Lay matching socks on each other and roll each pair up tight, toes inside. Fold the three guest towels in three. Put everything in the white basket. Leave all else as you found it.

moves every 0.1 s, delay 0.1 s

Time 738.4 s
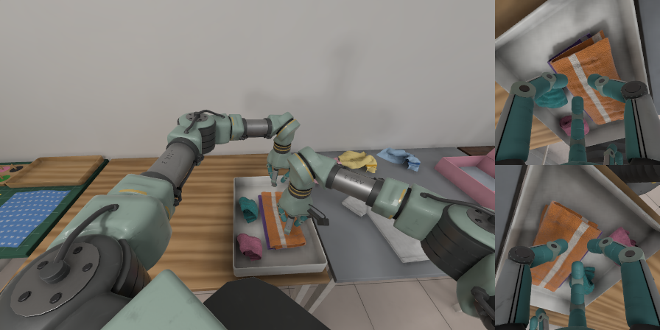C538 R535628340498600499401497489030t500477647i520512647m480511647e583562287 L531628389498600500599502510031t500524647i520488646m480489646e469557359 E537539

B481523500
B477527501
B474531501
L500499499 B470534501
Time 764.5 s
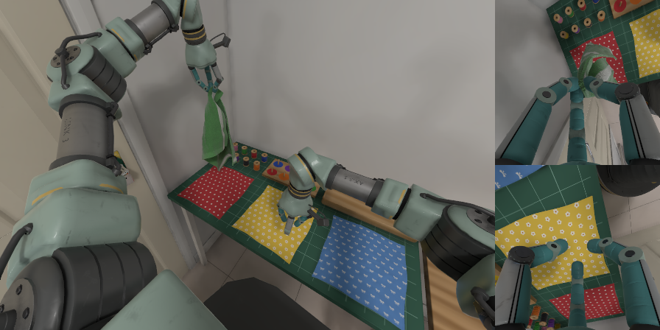C540 R536631336498600499401498490030t500477647i520512647m480511647e583565283 L470550414508594534590508457003t500516646i507500649m497497649e427525343 E537539

hold
hold
hold
hold
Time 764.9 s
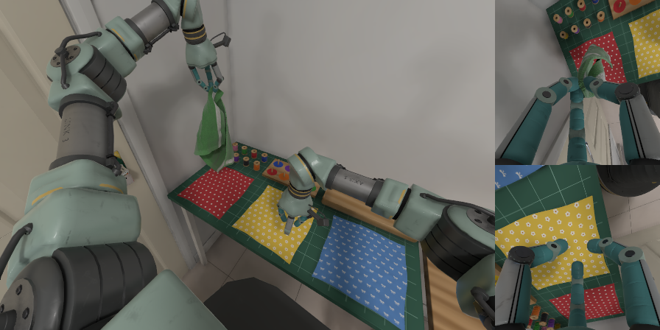C540 R536631336498600499401498490030t500477647i520512647m480511647e583565283 L470550414508594533590507458003t500516646i507500649m497497649e428524343 E537539

hold
hold
hold
hold
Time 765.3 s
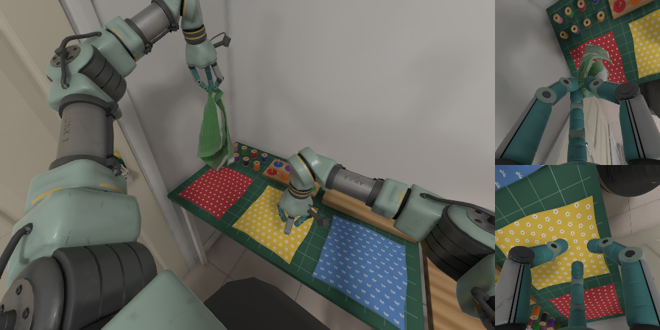C540 R536631336498600499401498490030t500477647i520512647m480511647e583565283 L470550414508594533590507458003t500516646i507500649m497497649e427524343 E537539

hold
hold
hold
hold
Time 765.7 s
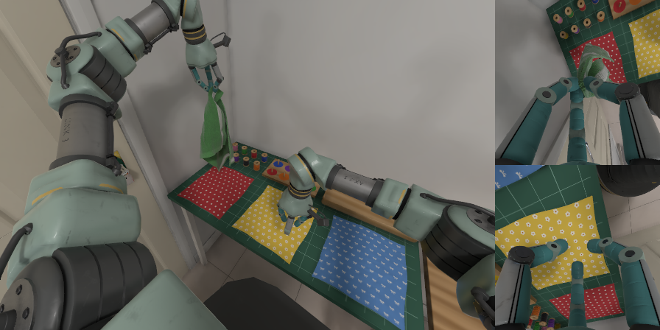C540 R536631336498600499401498490030t500477647i520512647m480511647e583565283 L470550414508594533590507458003t500516646i507500649m497497649e428524343 E537539

hold
hold
hold
hold
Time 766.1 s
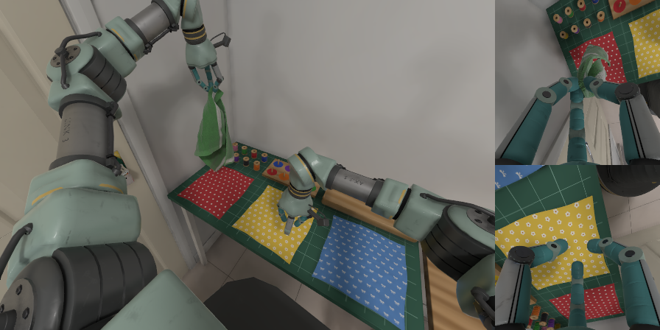C540 R536631336498600499401498490030t500477647i520512647m480511647e583565283 L470550414508594533590507458003t500516646i507500649m497497649e428524343 E537539

hold
hold
hold
hold
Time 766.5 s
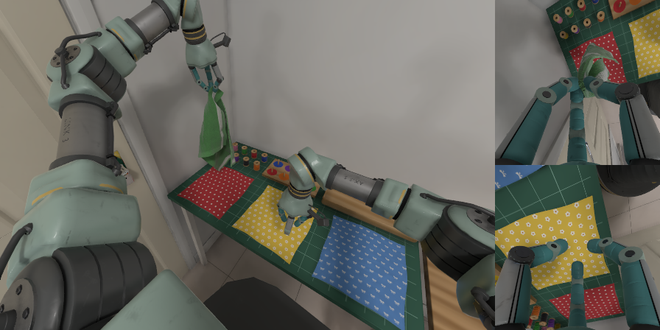C540 R536631336498600499401498490030t500477647i520512647m480511647e583565283 L470550414508594533590507458003t500516646i507500649m497497649e428524343 E537539

hold
hold
hold
hold
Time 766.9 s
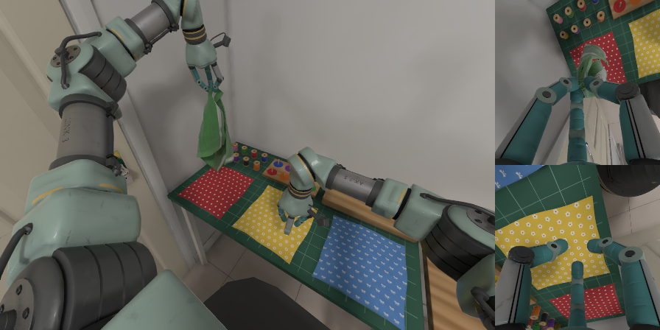C540 R536631336498600499401498490030t500477647i520512647m480511647e583565283 L470550414508594533590507458003t500516646i507500649m497497649e428524343 E537539

hold
hold
hold
hold
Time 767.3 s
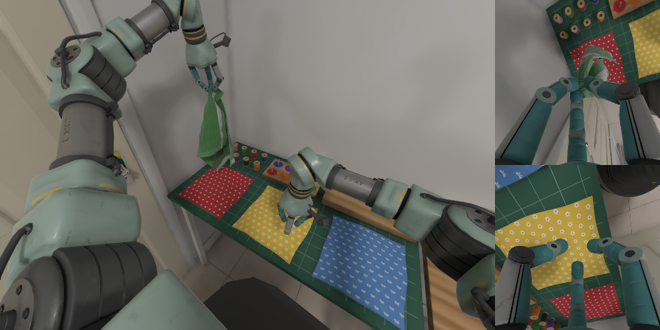C540 R536631336498600499401498490030t500477647i520512647m480511647e583565283 L470550414508594533590507458003t500516646i507500649m497497649e428524343 E537539

hold
hold
hold
hold
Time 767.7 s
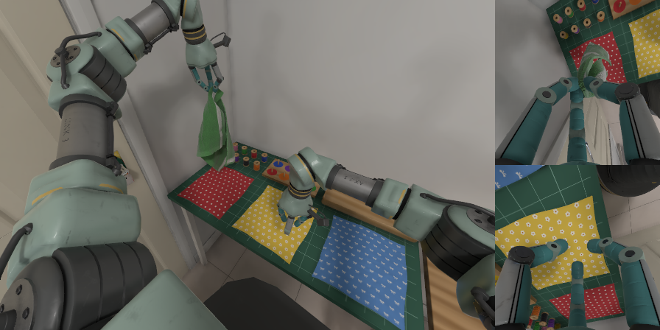C540 R536631336498600499401498490030t500477647i520512647m480511647e583565283 L470550414508594533590507458003t500516646i507500649m497497649e428524343 E537539

hold
hold
hold
hold
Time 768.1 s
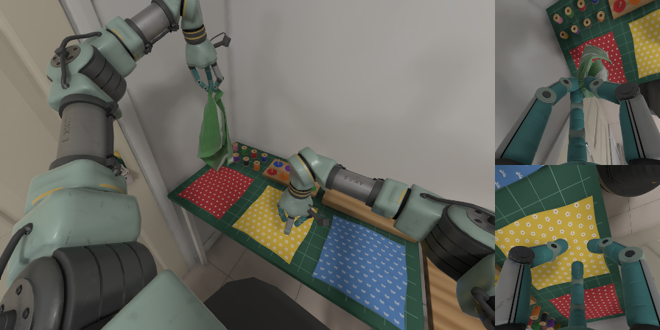C540 R536631336498600499401498490030t500477647i520512647m480511647e583565283 L470550414508594533590507458003t500516646i507500649m497497649e428524343 E537539

hold
hold
hold
hold
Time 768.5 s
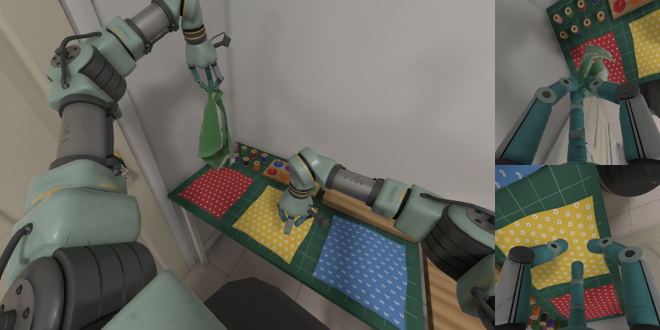C540 R536631336498600499401498490030t500477647i520512647m480511647e583565283 L470550414508594533590507458003t500516646i507500649m497497649e428524343 E537539

hold
hold
hold
hold
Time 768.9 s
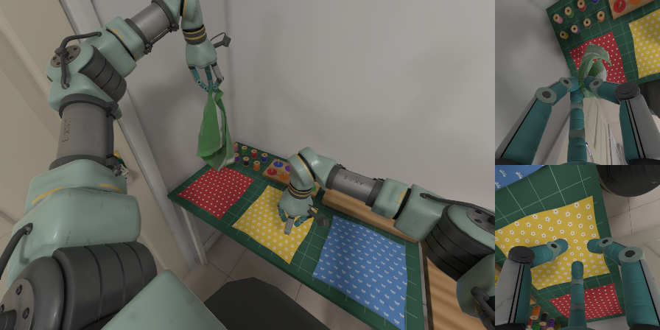C540 R536631336498600499401498490030t500477647i520512647m480511647e583565283 L470550414508594533590507458003t500516646i507500649m497497649e428524343 E537539

hold
R502498497500498500500 L505498495
R505497495500496500500 L509498491500501500500
R509497492501493500500 L516498486499502500500
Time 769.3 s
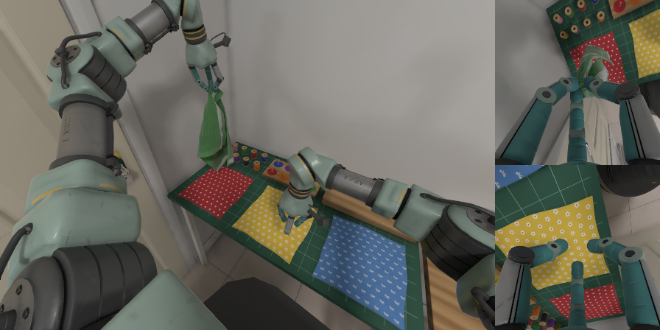C540 R536631336498600499401498490030t500477647i520512647m480511647e583565283 L471550414508594533590507458003t500516646i507500649m497497649e428524343 E537539

R511497490501491500500 L521498481499503500500
R513497488501488500500 L526498478499503500500
R515497487501487500500 L530498476499503500500
R515496487501486500500 L531498475498504500500
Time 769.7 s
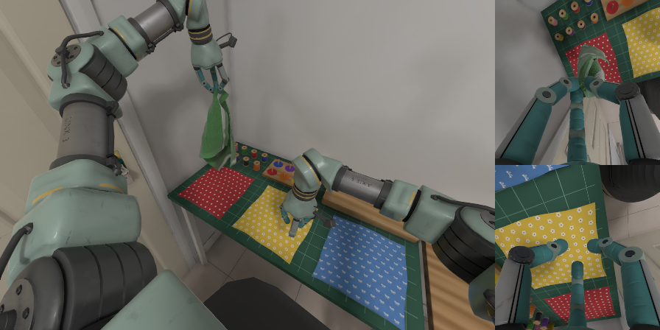C540 R536631333498600500402498481030t500477647i520512647m480511647e585565281 L473550409509594532589507456003t500517646i507500649m497497649e425524342 E537539

R515496486501486500500 L532498474498504500500
R515496486501486500500 L532498474498504500500
R515497486501486500500 L532498474498504500500
R514497487502485500500 L532498474498504500500
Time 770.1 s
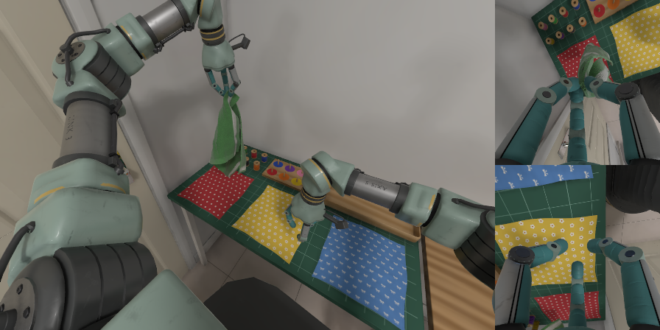C540 R544630330498600501406499467030t500477647i520512647m480511647e593563278 L486550402510595530587506452003t500517646i507500649m497497649e430523343 E537539

R514497487502485500500 L532499474498504500500
R513497487501485500500 L533499474499504500500
R513497488501486500500 L533499474499504500500
R512497488501486500500 L533498475499504500500
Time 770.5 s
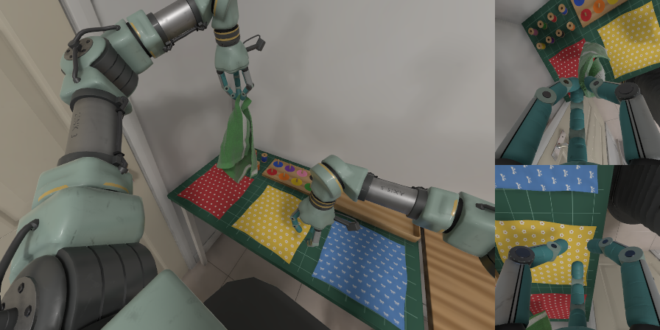C539 R548630326498600502412499452030t500477647i520512647m480511647e598562275 L496550395511595528585506448003t500517647i506500649m497497649e434522344 E537539

R512497488501487500500 L533498475498504500500
R512498488501488500500 L533498475498504500500
R512498488501489500500 L533499475499504500500
R511498488501489500500 L533500475499504501500
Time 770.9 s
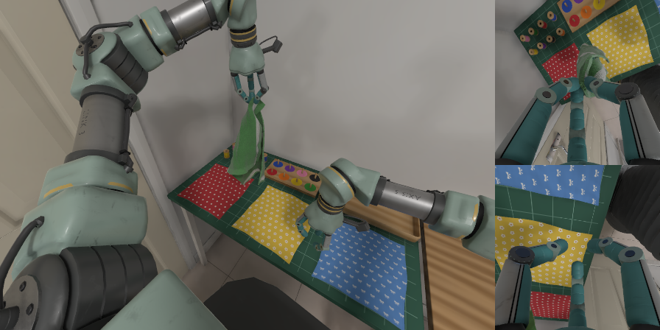C539 R551629323498600503420500440030t500477647i520512647m480511647e602560272 L506550388512596526583505444003t500517647i506500649m497497649e440520345 E537539

R510498488501489500500 L534500475499504501500
R510498488501489500500 L534499476499504501500
R510498488501489500500 L533500476499504501500
R510498489501490500500 L533500476499504501500
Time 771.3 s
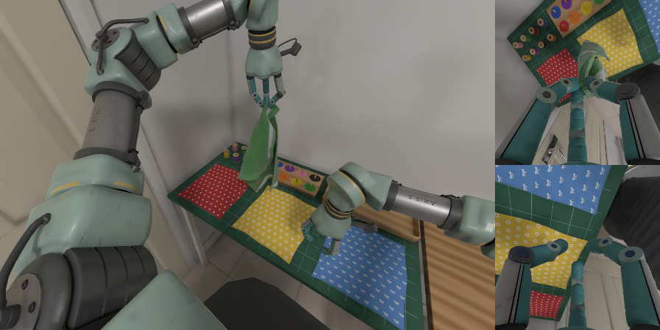C539 R555629320497600503428500431030t500477647i520512647m480511647e606559269 L516550381512596525581505441003t500517647i506500649m497497649e446519346 E537539

R509498489501490500500 L533501475499504501500
R509498489501490500500 L534501475499505501500
R508498489501489500500 L533501475
R508498489501489500500 L533501476500505501500
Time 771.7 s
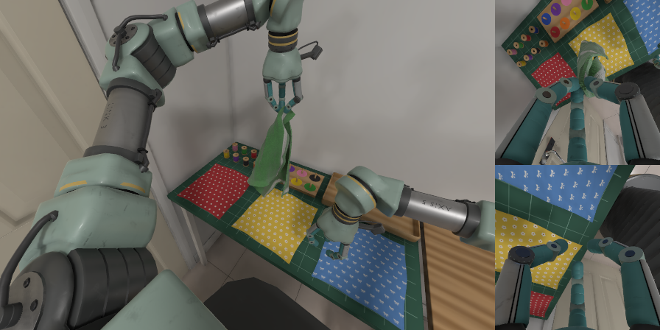C539 R557629317497600504436501424030t500477647i520512647m480511647e609558266 L526551374512597523578506437003t500517647i506500649m496497649e454517347 E537539

R507498489501489501500 L533501476500504501500
R507498489501490501500 L532501477499504501500
R506498490501491501500 L529501479499504500500
R505499491501492500500 L524500482499503500500i472513479
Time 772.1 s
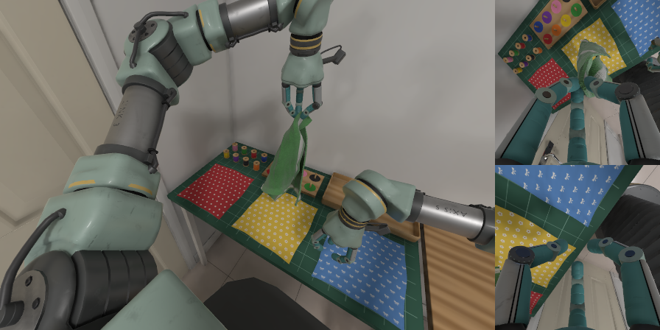C539 R560629314496600505445502417030t500477647i520512647m480511647e612558264 L536552367512597522575506434003t500517647i506500649m496497649e463516346 E537539

R503499493500494500500 L519500485
R502499495500496500500 L512500490500502500500
L506499493500501500500
hold
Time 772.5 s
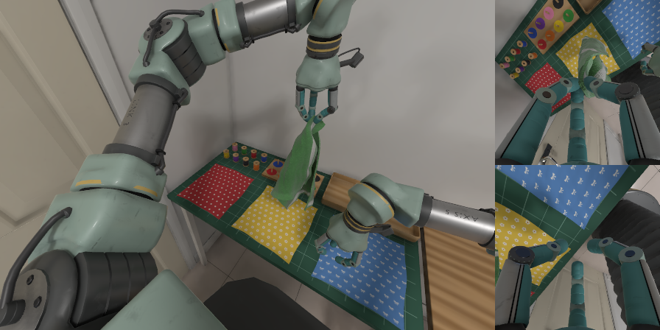C539 R561629312495600505451502413030t500477647i520512647m480511647e614557262 L543552363512597521573506432003t500517647i506500649m496497649e468515346 E537539

hold
hold
hold
B500498497
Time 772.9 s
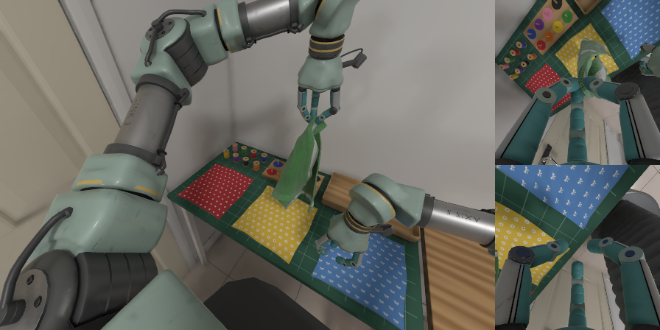C539 R561629312495600505452502412030t500477647i520512647m480511647e614557262 L544552362512597521573506432003t500517647i506500649m496497649e469515346 E537539

L500499499 B500492488
B501482474
B501472460
B501463447
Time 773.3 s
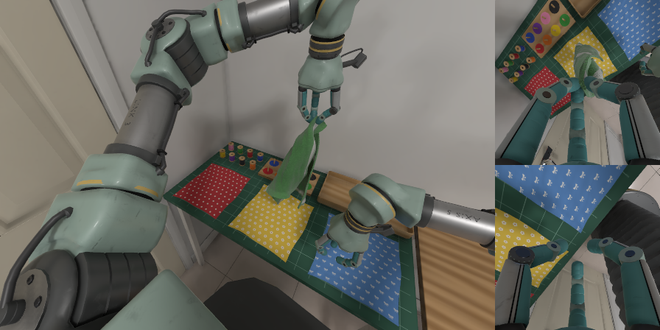C540 R563629310496600505451502413030t500477647i520512647m480511647e617557259 L546553361513597520572505431003t500517647i506500649m496497649e473515344 E537539

B500456436
B500450428
B499447422
B499445419
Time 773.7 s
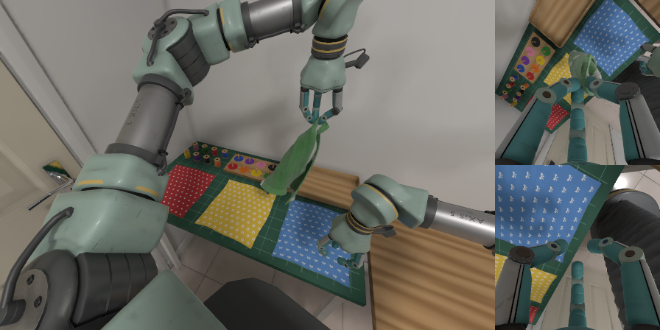C540 R565627307495600505450502414030t500477647i520512647m480511647e617556255 L549551357512597521571506430003t500517647i506500649m496498649e474514342 E537539

B499445419
B499446421
B499450426
B500455434
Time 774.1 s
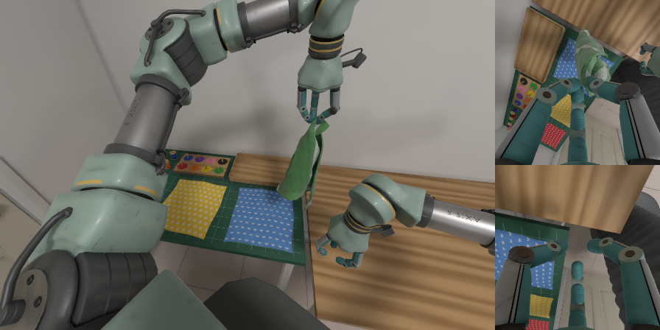C539 R562627309495600505448502414030t500477647i520512647m480511647e613555256 L546550359513597521570506429003t500517647i506499649m496498649e471513346 E537539

B501462445
B501470457
B500480470
B500490485
